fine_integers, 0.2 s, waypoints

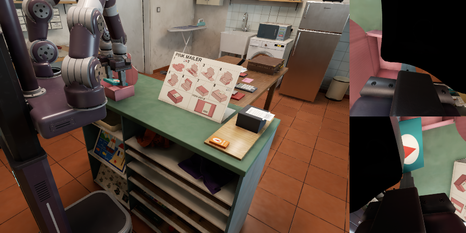R 353 45 143, -1 -2 -100, 100 0 -1, 0. L 350 168 143, 1 1 -100, -100 0 -1, 0. Base. Camera -216 -859 551, 64 59 -50, 69 -72 4
35334,4508,14310,22163,22157,-311,0,35025,16754,14302,-22079,22138,29,0,0,0,0

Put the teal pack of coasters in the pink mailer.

35458,4857,14449,22219,22212,-89,0,35053,16407,14340,-22130,22178,-111,0,-86,878,2
